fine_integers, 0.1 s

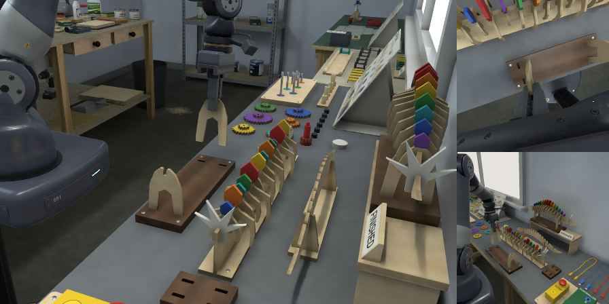R 370 279 175, 0 -16 -99, 0 -99 16, 6. Base. Camera 721 -600 491, -30 86 -42, 94 35 4
37037,27865,17510,29823,-8,61,566,0,0,0

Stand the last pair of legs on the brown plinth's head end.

36198,30670,13740,29810,-15,28,0,5,12,-1
